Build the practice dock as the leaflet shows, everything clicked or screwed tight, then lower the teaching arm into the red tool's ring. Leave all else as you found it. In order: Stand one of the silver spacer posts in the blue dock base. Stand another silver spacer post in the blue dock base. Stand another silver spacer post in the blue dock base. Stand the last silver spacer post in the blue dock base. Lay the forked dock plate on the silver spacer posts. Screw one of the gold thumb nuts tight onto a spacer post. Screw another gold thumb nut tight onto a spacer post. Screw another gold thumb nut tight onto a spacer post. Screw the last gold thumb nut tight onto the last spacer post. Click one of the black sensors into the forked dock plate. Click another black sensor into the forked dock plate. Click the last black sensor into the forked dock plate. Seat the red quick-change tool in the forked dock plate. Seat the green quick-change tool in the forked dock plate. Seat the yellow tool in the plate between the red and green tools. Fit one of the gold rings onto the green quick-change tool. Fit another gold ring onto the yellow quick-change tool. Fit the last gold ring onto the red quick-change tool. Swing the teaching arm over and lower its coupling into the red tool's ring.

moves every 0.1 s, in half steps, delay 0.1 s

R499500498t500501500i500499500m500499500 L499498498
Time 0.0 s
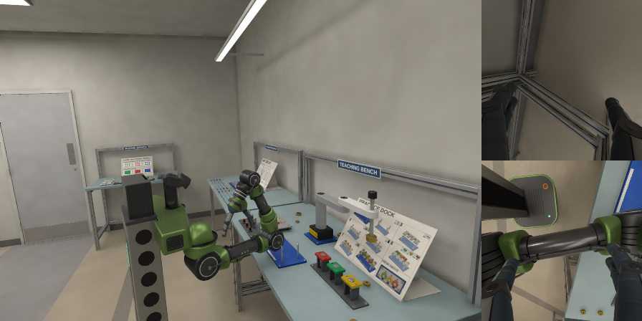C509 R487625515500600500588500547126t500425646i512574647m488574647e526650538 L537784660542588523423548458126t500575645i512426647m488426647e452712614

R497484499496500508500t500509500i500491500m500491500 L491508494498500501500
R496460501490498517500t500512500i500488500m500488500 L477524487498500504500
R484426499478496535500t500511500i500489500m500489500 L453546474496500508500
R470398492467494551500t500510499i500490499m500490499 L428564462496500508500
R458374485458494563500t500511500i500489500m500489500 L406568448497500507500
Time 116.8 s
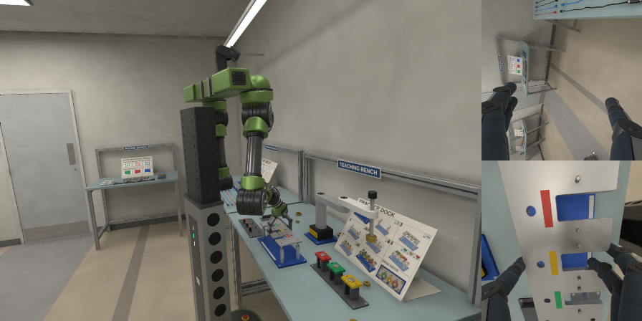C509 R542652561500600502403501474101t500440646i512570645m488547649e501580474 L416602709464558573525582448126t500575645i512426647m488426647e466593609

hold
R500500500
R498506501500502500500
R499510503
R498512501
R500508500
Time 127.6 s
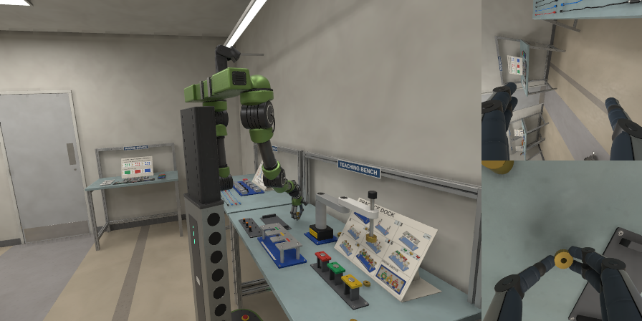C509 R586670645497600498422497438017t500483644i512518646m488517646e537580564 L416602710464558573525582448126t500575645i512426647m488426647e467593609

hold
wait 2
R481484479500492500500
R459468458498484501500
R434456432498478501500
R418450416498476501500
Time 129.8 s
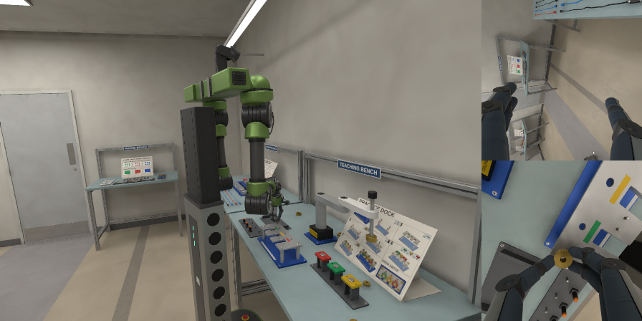C509 R544651596496600494435492425017t500483645i512518647m488516646e509592503 L416602710464558573525582448126t500575645i512426647m488426647e466593609

R499502498501500497500
R498504501501500494500
R498506501500500493500
R498506501
R499510498501500497500
R499512498502506499500
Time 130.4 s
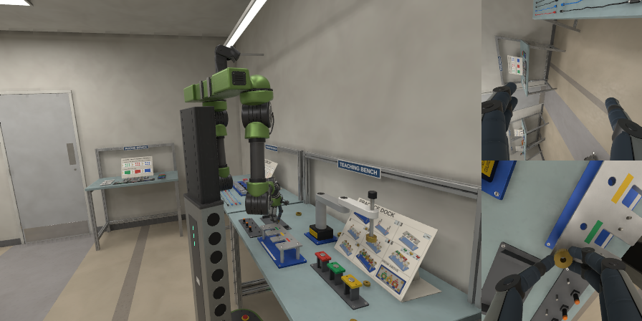C509 R543652596499600494434494425017t500483645i512518647m488516646e510592503 L416602710464558573525582448126t500575645i512426647m488426647e466593609

R501510497500542500500
R502504499500584500500
R503504498500618500500
R505504497500634500500
R504504495499640498500
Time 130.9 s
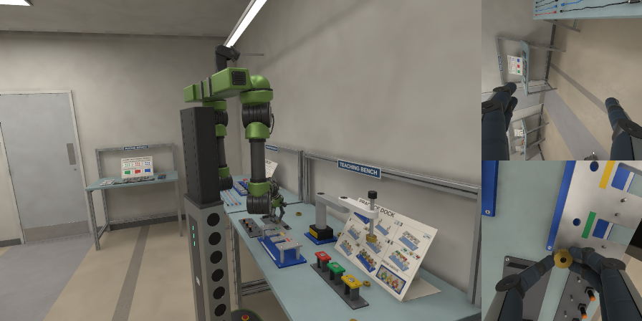C509 R544653596496600495409494459017t500483645i512518646m488516645e512593508 L416602709464558573525582448126t500575645i512426647m488426647e467593609

R504504495499634498500
R502504496499598498500
R502504496499556498500
hold
hold
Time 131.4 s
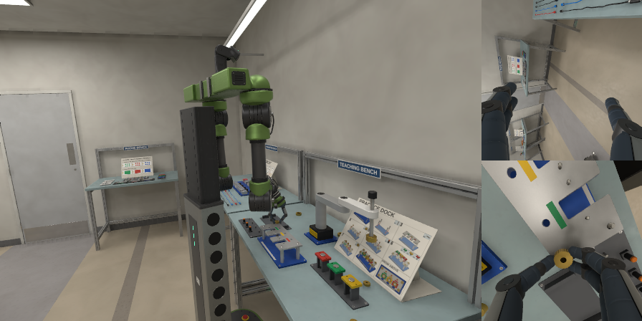C509 R544653596494600499404495527017t500483645i512518646m488516645e514593516 L416602710464558573525582448126t500575645i512426647m488426647e466593609

R502504499
hold
R499504498502502499500t500509497i500490497m500493498
R495504496504502495500t500499500i500499500m500499500
R487504502505500494500t500498500i500501500m500501500
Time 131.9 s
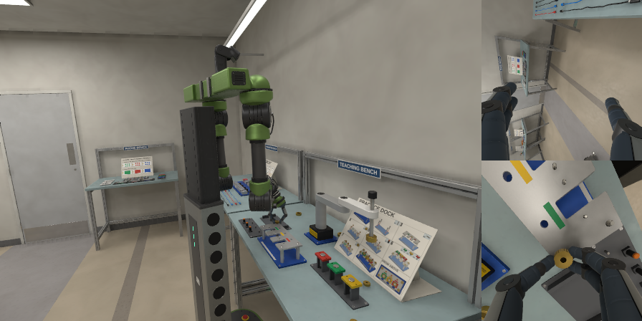C509 R544653596495600499404496529018t500482645i512518647m488516646e514593516 L416602709464558573525582448126t500575645i512426647m488426647e466593609

R474504515504498495500t500498500i500503500m500503500
R469504514t500498500i500504500m500504500
R471502500500496500500t500498499i500506500m500506500
R474502479500496500500t500501499m500506501
R478502464501494502500
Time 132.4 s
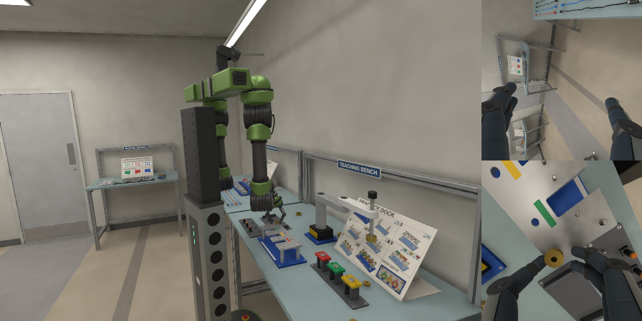C509 R541653597498600501404498527038t500468646i512524647m488522646e514593515 L417602710464558573525582448126t500575645i512426647m488426647e467593609

R498502458t500507499
R533504460499494503500t500510499
R555502477t500509499m500501500
R553502503500496500500t500503500
R534500525500496500500t500499500
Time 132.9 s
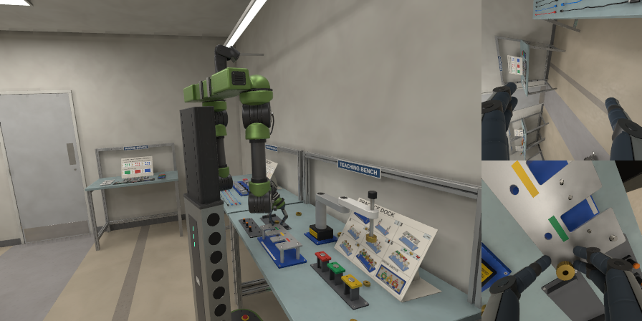C509 R545654591497600501403497524034t500477645i512525647m488530647e512593511 L416602709464558573526582448126t500575645i512426647m488426647e466593609

R522500539502496499500t500497500
R497498541502496499500m500490498
R460498534501496497500m500489498
R443498520501496497500i500494499m500491498
R449498493500496500500i500495499m500498500
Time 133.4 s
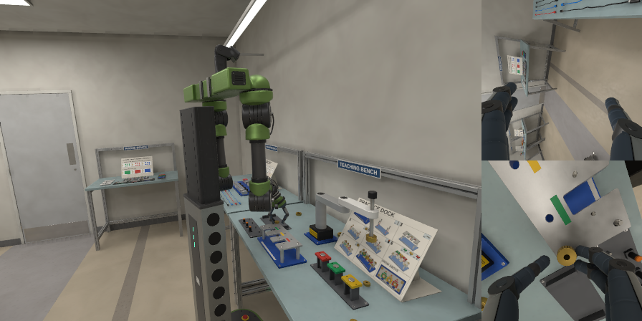C509 R543654598498600501402498521034t500474645i512526647m488523646e514593516 L416602710464558573525582448126t500575645i512426647m488426647e466593609

R468498471500496500500i500498500m500501501
R481500458499496503500t500504500m500503501
R503502454498496501500t500508499
R537502462501494502500t500510499
R555502482t500509499
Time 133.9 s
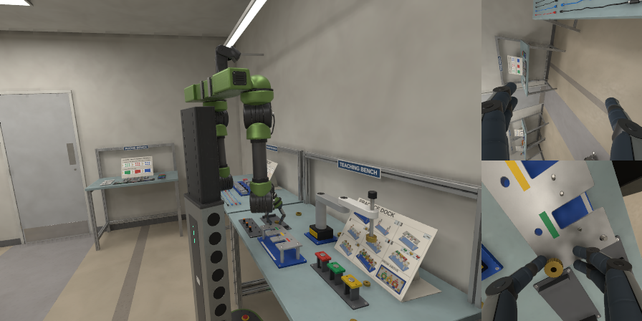C509 R541654592498600500402498518034t500473646i512525647m488525647e513593509 L416602709464558573525582448126t500575645i512426647m488426647e467593609

R551500507500496500500t500503500
R531500527500496500500t500499500
R517500539499496498500t500497500i500501500m500494499
R493500539500496500500m500490498
R459498533502496499500m500488498
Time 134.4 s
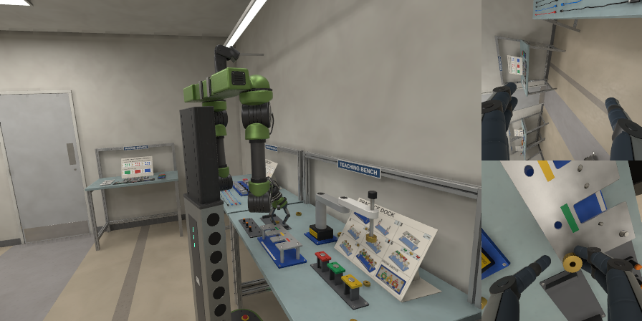C509 R547654595497600500401497515038t500474645i512530647m488530647e513593514 L416602709464558573526582448126t500575645i512426647m488426647e466593609

R443498515502496499500i500494499m500491498
R450498491500496500500m500498500
R470498470500496500500i500498500m500502501
R484500455500496500500m500503501
R506502455500496500500t500508499
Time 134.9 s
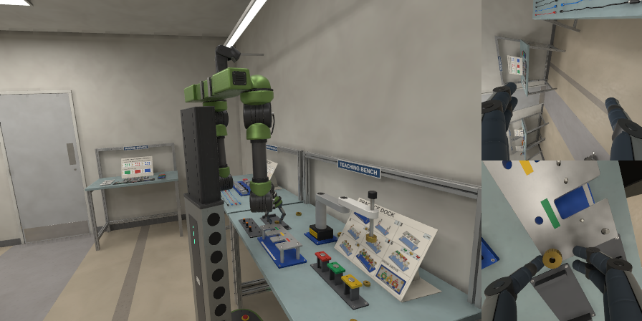C509 R540653595498600500401498512040t500466646i512525647m488524647e513593511 L417602710464558573525582448126t500575645i512426647m488426647e467593609

R540502463500494500500t500510499
R557502485t500509499
R551500511500496500500t500505499
R529500531500496500500t500501500i500501500
R515500543500496500500t500498500
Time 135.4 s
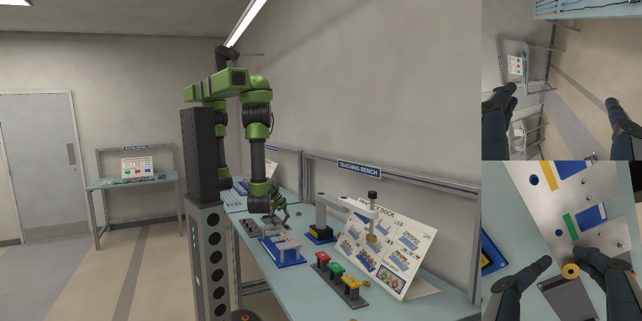C509 R547654592497600500400497508034t500477645i512525647m488533648e512593510 L416602709464558573526582448126t500575645i512426647m488426647e466593609

R490500538500496500500t500497501m500490498
R456498528502496499500m500488498
R441498509502496499500t500498500i500494499m500490498
R449498486500496500500i500495499m500498500
R472498466500496500500i500498500m500502501
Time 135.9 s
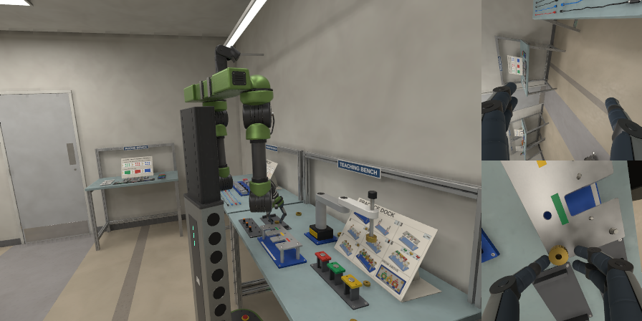C509 R541653597498600500400498505036t500470646i512525647m488522646e513593512 L416602710464558573525582448126t500575645i512426647m488426647e467593609

R487500456500496500500m500503501
R509502457500496500500t500508499
R542502469500494500500t500510499
R559502491t500510499
R548500513498494501500t500504500
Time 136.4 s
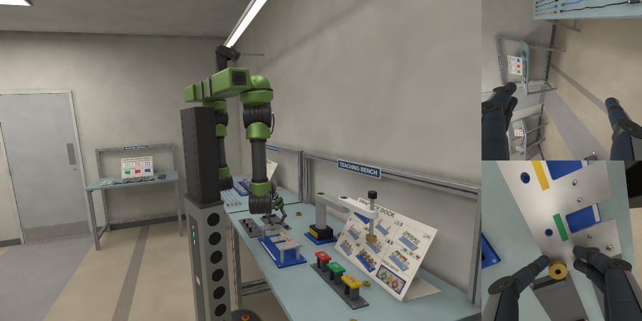C509 R544654591498600500400498502032t500475645i512525647m488524647e512592507 L416602709464558573525582448126t500575645i512426647m488426647e466593609

R526500531t500499500
R511500544500496500500t500497500
R488500540502496499500m500491498
R455498526502496499500m500489498
R441498506502496499500i500495499m500491498
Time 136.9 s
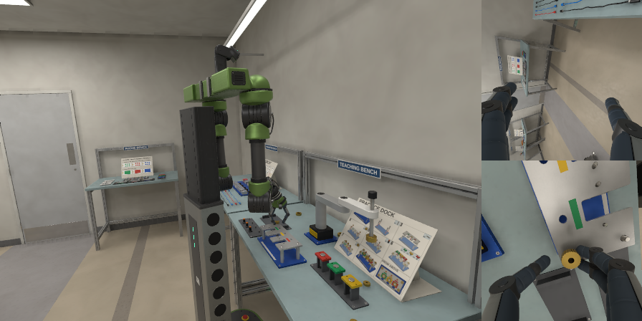C509 R545654597497600500400497498035t500474645i512528647m488525646e513593512 L416602709464558573525582448126t500575645i512426647m488426647e466593609

R452498482500496500500i500496499m500498500
R475498464500496500500i500499499m500502500
R490500454500496500500m500503501
R511502456500496500500t500508499
R544502472500496500500t500510498
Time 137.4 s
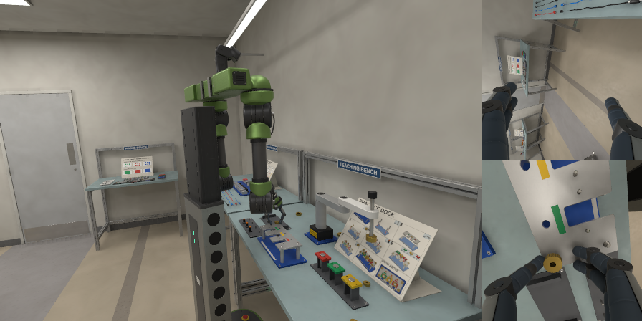C509 R540654592498600500400498495039t500469646i512525646m488525647e513592506 L417602710464558573525582448126t500575645i512426647m488426647e467593609

R558500496501496502500t500509498
R547500519500496500500t500504499
R524500535500496500500t500499501
R508500543500496500500m500495499
R484498537500496500500m500491498
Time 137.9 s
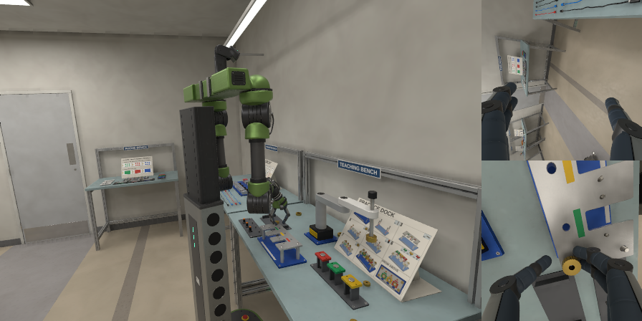C509 R547654595497600499400497492037t500475645i512526646m488533648e512593510 L416602709464558573526582448126t500575645i512426647m488426647e466593609

R451498521502496499500t500499500i500499500m500489498
R441498502502496499500i500494500m500491498
R454498478502494499500m500498500
R478498461i500499500m500502501
R493500451498496501500m500503501
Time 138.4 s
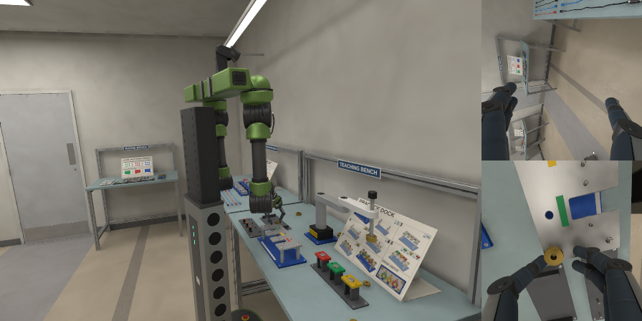C509 R540653596498600500401498488039t500468647i512525647m488523646e513593508 L416602710464558573525582448126t500575645i512426647m488426647e467593609

R498502455498496501500t500507499
Rt500510498
R497500485t500509498
Rt500508498
hold
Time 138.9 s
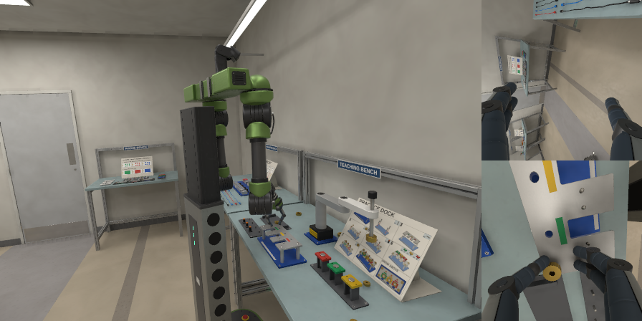C509 R540654590497600500401497487033t500474645i512525647m488525647e512592503 L416602709464558573525582448126t500575645i512426647m488426647e466593609

hold
R532500505
R558500511500498500500
R556500522500496500500t500502500
R533500531t500498501
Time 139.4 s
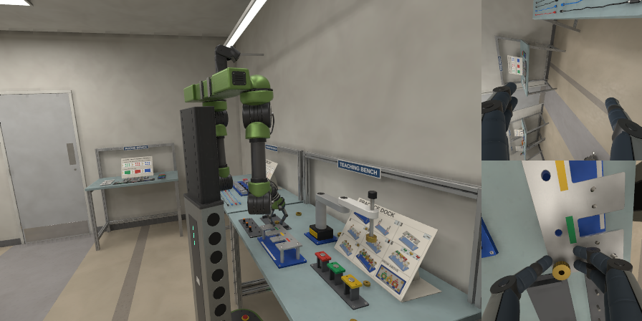C509 R546654591497600499401497486031t500478644i512525647m488528647e511592505 L416602709464558573525582448126t500575645i512426647m488426647e466593609

R510498539502494499500t500496501
R495500542m500492499
R468498527502496499500m500489498
R441498509502496499500m500489498
R445498484i500494499m500495499
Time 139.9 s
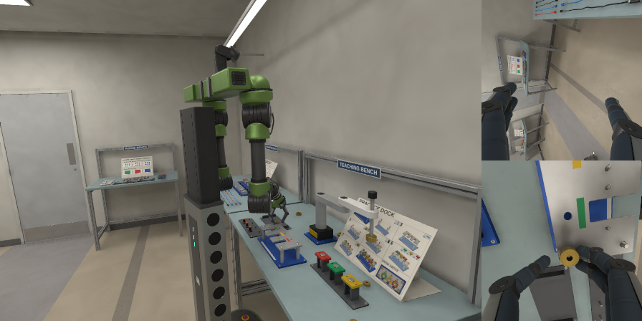C509 R544653598497600500402497483034t500474645i512527647m488524646e513593510 L416602709464558573525582448126t500575645i512426647m488426647e466593609

R467500467500496500500m500501500
R491500458500496500500i500499500
R506502452498494501500t500506499
R533502467t500509499
R556500490500496500500t500510498
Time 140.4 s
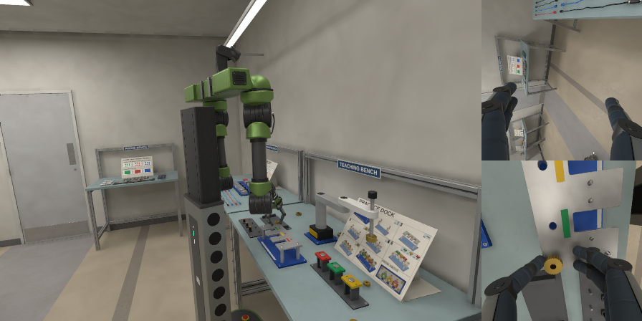C509 R541654591497600499402497479036t500471646i512525647m488524646e512592503 L416602710464558573525582448126t500575645i512426647m488426647e467593609

R553500517500496500500t500506499
R530500533500496500500t500501500
R507500542500496500500t500498501m500498500
R492500542502496499500m500493499
R465498524502496499500m500490498
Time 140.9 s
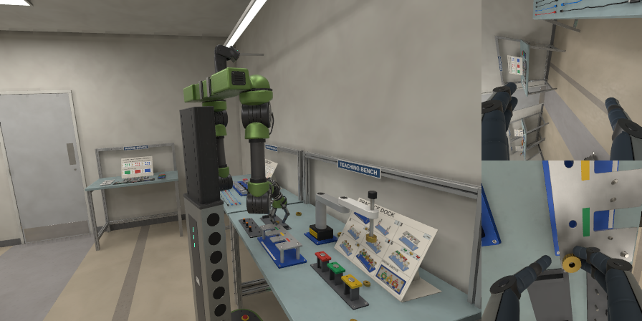C509 R547654596497600498403497476037t500475646i512528647m488531647e512593509 L416602709464558573525582448126t500575645i512426647m488426647e466593609

R442496504502496499500t500499500m500490499
R446498481502496499500i500495499m500495499
R469500465500496500500m500500501
R492500457500496500500
R509502453498496501500t500506499m500502500
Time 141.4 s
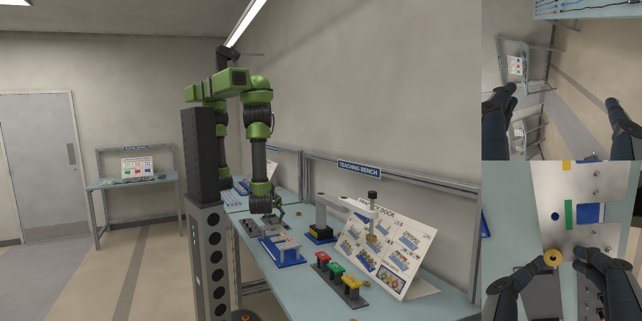C509 R540653595498600500404498473040t500467647i512525646m488524647e512592504 L416602710464558573525582448126t500575645i512426647m488426647e467593609

R534502472500496500500t500509498
R557502495501496502500t500510498
R551500521500496500500m500501500
R529500536500494500500t500500501
R505500543t500498501
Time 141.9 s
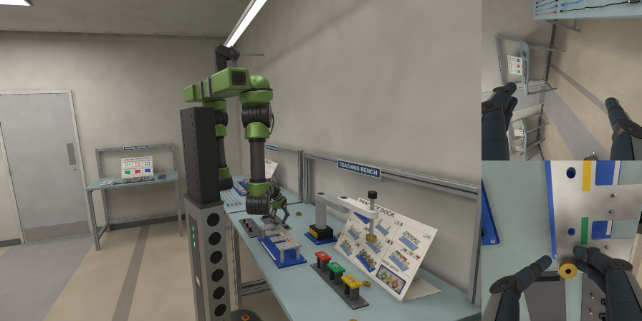C509 R547654593497600499405497470034t500476645i512525646m488531647e510592505 L416601709464558573525582448126t500575645i512426647m488426647e466593609

R489498541502496499500m500493499
R463498520500496500500m500490499
R441496499502496499500t500499500m500490499
R448498477502496499500i500495499
R471500462500496500500m500499500
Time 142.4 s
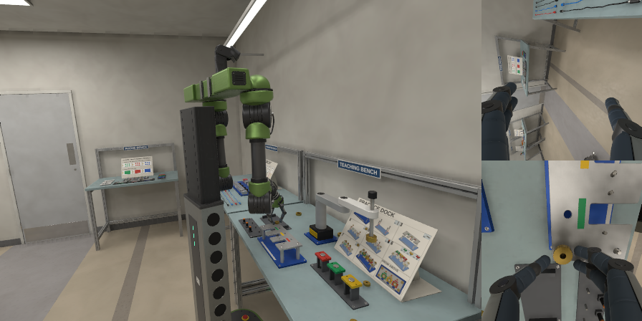C509 R541653597498600499406498467034t500473646i512525646m488523647e512592506 L416602710464558573525582448126t500575645i512426647m488426647e467593609

R497500456500496500500m500502500
R513502455498496501500t500506499
R537502472498496501500t500509498
R556502500500496500500t500510498
R549500525500496500500
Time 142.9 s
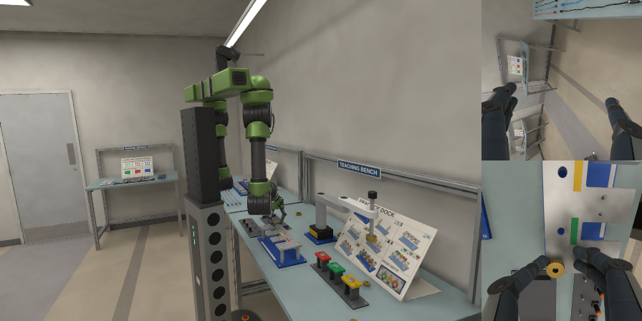C509 R544654591498600499407497464033t500475645i512525646m488525647e510591501 L416602709464558573525582448126t500575645i512426647m488426647e467593609

R526500538500496500500t500500501i500501500
R501500543500494500500t500498501
R487500541m500493499
R462498519502496499500m500490498
R442498494502496499500t500499500i500496500m500490498
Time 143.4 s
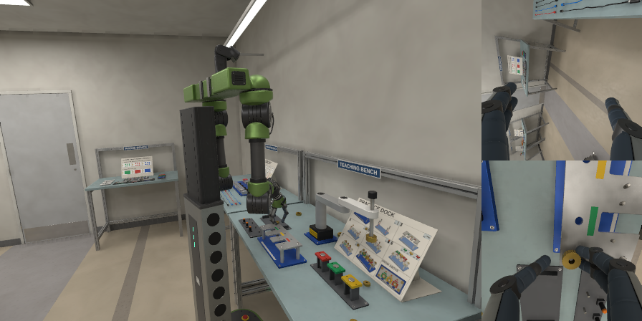C509 R546654597497600498408497461037t500475646i512530647m488527647e511593508 L416602709464558573525582448126t500575645i512426647m488426647e466593609

R449498472502496499500i500494500m500495499
R475498459500496500500i500497500m500500501
R499498457500496500500i500499500m500502501
R516502455498496501500t500506499
R539502478498496501500t500509498
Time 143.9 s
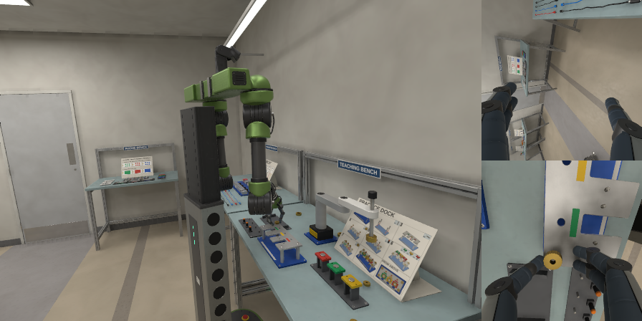C509 R541653592498600499409498458040t500467647i512525647m488524647e511591500 L416602710464558573525582448126t500575645i512426647m488426647e467593609

R557502505500496500500t500510498m500501500
R548500530500496500500
R522500539500494500500t500501500
R498500543t500498501
R483500538502496499500m500492499
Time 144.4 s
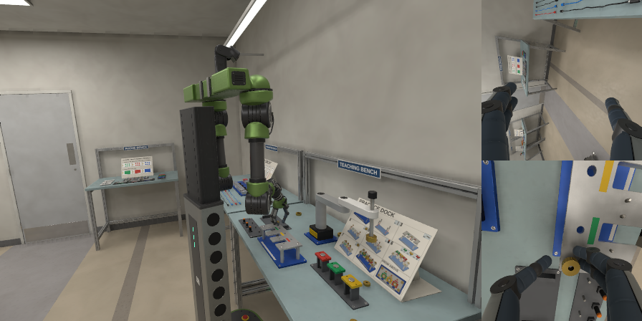C509 R547654595497600498411497455036t500476645i512525647m488533648e510592505 L416602709464558573525582448126t500575645i512426647m488426647e466593609

R461498514502496499500t500498500m500490498
R442498489m500490498
R452498470502496499500i500494499m500495499
R477498460500496500500m500501500
R502498457500496500500i500499500
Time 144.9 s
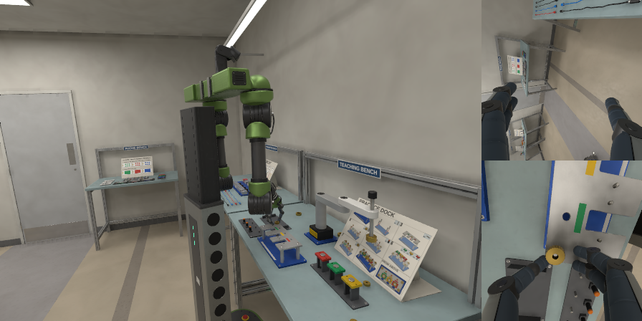C509 R540653595498600499412498452037t500469646i512525647m488523646e511592502 L416602710464558573525582448126t500575645i512426647m488426647e466593609

R518500459498496501500t500506499
R540502480498496501500t500509499i500501500
R556502508500496500500t500510499
R546502532500496500500
R520500540500496500500t500501500
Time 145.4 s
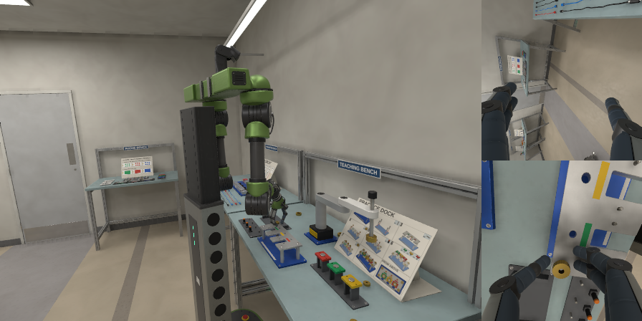C509 R546654592498600499413497450032t500475645i512525647m488525646e509591500 L416601709464558573525582448126t500575645i512426647m488426647e467593609

R495500542500494500500t500498500m500498500
R480498538m500493499
R459498511502496499500m500490499
R444496485502496499500m500490499
R455498466502496499500i500494499m500496499
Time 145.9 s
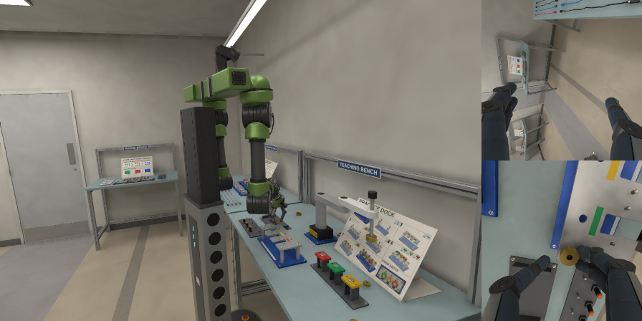C509 R543654597498600498415497447034t500474645i512527647m488524647e511592504 L416602709464558573525582448126t500575645i512426647m488426647e466593609

R481498458500496500500m500500499
R507500457500496500500i500499500m500502500
R516502455498496501500
R514502464t500509499
Rt500510498
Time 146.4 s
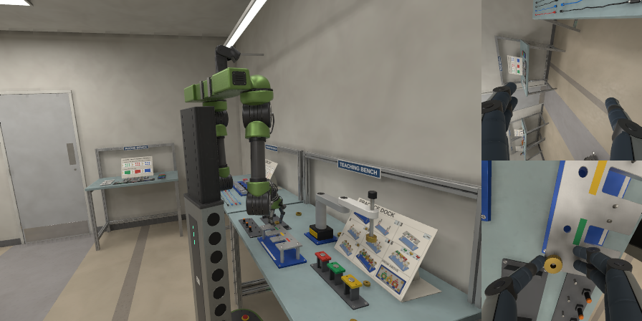C509 R542653590498600498417497444038t500469646i512525647m488525646e509590497 L416602710464558573525582448126t500575645i512426647m488426647e467593609

Rt500509498
Rt500507498
Rt500505499
hold
R513500508500498500500
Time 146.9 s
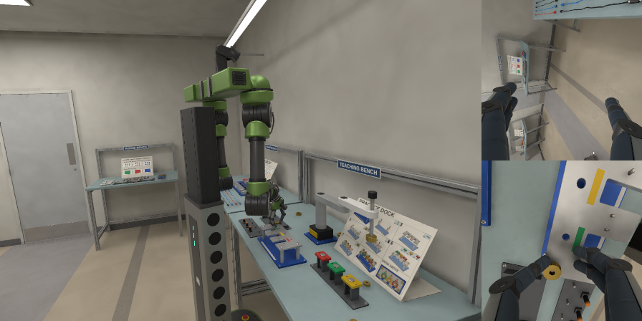C509 R543653589498600498417497444032t500475645i512525647m488525646e509590497 L416602710464558573525582448126t500575645i512426647m488426647e466593609

R538500527
R544500540500496500500t500502500
R528500544500496500500t500498500
R501500540500494500500t500496501
R484500540
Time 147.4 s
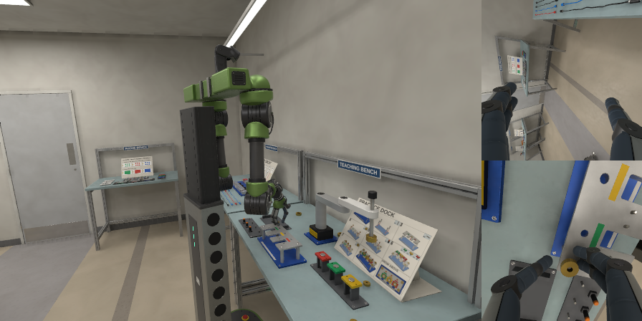C509 R548654595498600498419497442035t500476645i512525647m488533647e509592504 L416602709464558573525582448126t500575645i512426647m488426647e466593609

R467500523502496499500m500491499
R448498495502496499500m500490499
R449496472502496499500t500499500i500495499m500492499
R471498457502496499500i500496499m500498500
R498500455501496502500i500499500m500501500
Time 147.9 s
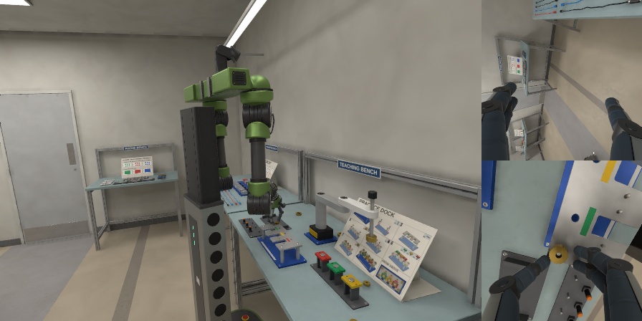C509 R540653595499600499420498439036t500471646i512525647m488523646e511591501 L416602710464558573525582448126t500575645i512426647m488426647e466593609

R516502455501496502500
R532502473498496501500t500507499m500502500
R550502502498496501500t500510498
R549502529500496500500t500510498
R528500544500494500500t500503500
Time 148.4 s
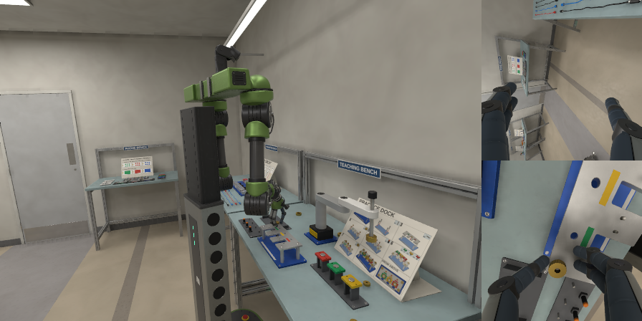C509 R547654592498600499422497437032t500476645i512525647m488525647e508591501 L416601709464558573525582448126t500575645i512426647m488426647e466593609

R499500542t500499501
R481498540502496499500t500497501
R464498522502496499500t500498500m500491499
R447498490502496499500m500489499
R449496467502496499500i500496499m500491499
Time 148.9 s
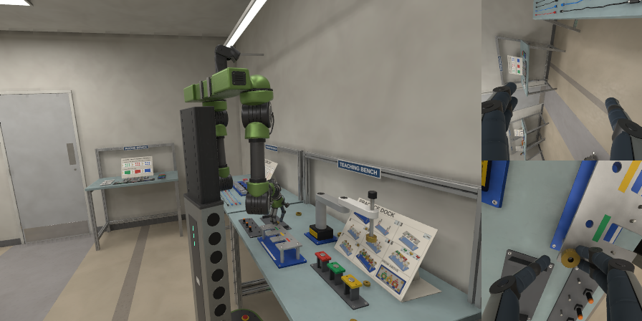C509 R544654598498600498425497434036t500474646i512528647m488526647e510592504 L416602709464558573525582448126t500575645i512426647m488426647e466593609

R472498456500496500500i500496499m500498500
R502498457500496500500i500499500m500501500
R519500458498496501500m500502500
R535502473498496501500t500508499m500502500
R551504504498496501500t500510499
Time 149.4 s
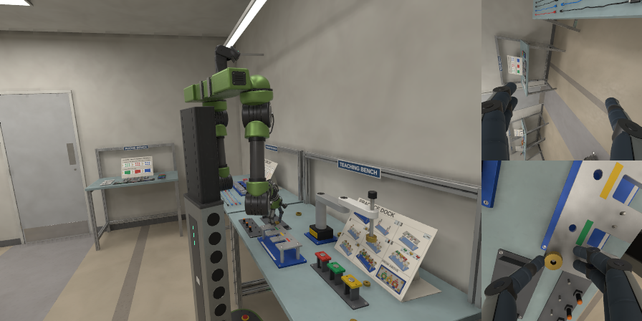C509 R543653591498600498427497432039t500468646i512525647m488524647e508590497 L416602710464558573525582448126t500575645i512426647m488426647e466593609

R547502533500496500500t500510499
R523500545502496499500t500503499
R495500542500496500500t500499500
R478498539502496499500t500497500m500495499
R465498519502496499500m500491499
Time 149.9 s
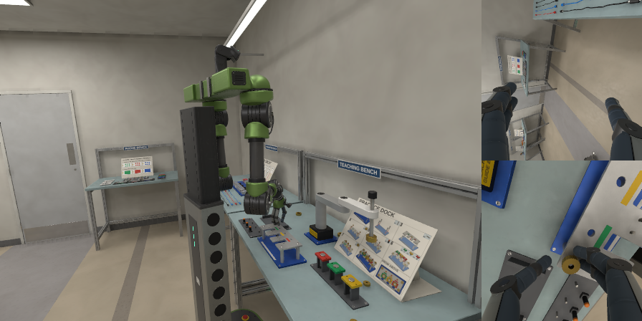C509 R547654597498600498429497430037t500475645i512526647m488533648e509592504 L416602709464558573525582448126t500575645i512426647m488426647e466593609

R448498485502496499500m500489498
R449496465503496501500i500497499m500490498
R476498454500496500500i500496499m500498500
R505498458500496500500i500499499m500502500
R523502460498496501500
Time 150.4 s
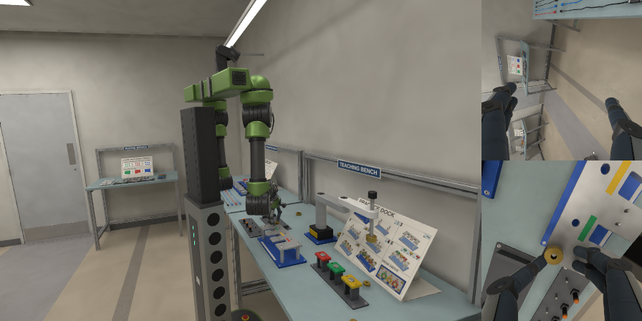C509 R541653594499600499431498427039t500468646i512525646m488523646e509591498 L416602710464558573525582448126t500575645i512426647m488426647e466593609

R537502477498496501500t500507499m500502500
R550504509498496501500t500510498
R544502535500496500500t500510498
R520500547500496500500t500503499
R492500542500496500500t500499500
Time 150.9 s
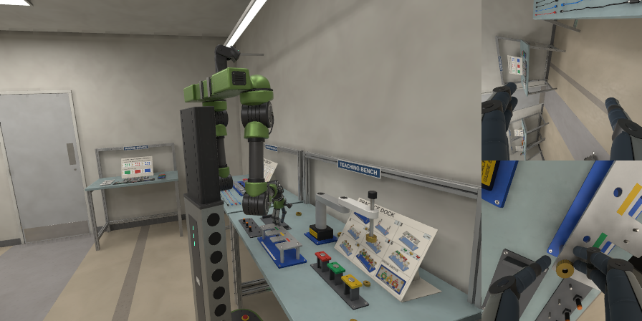C509 R548654595498600498434497425033t500477645i512525646m488529647e508591502 L416601709464558573525582448126t500575645i512426647m488426647e467593609

R474498537502496499500t500497501
R462498516502496499500m500491499
R450496481502496499500m500489499
R456496460503496501500i500495500m500491499
R479498451500496500500m500498500
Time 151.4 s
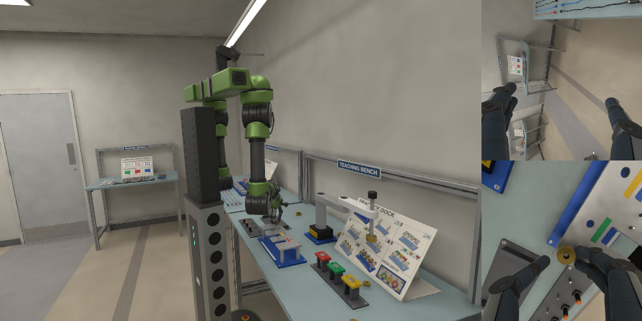C509 R541653596499600498436498423034t500474646i512526646m488523647e509591500 L416602710464558573525582448126t500575645i512426647m488426647e466593609

R508498458500496500500i500499500m500501500
R524502461498496501500t500504499m500503500
R538502481498496501500t500508499m500502500
R548504513498496501500t500510498
R542502539500496500500t500510498
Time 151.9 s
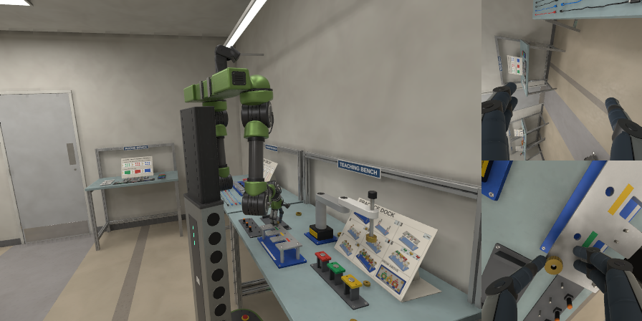C509 R545654591498600498439497421035t500473646i512525646m488525647e506590498 L416602710464558573525582448126t500575645i512426647m488426647e466593609

R517500546500496500500t500503499
R490500538500496500500t500499500
R472498534502496499500t500497501
R461498514502496499500m500492499
R451498478502496499500m500490498
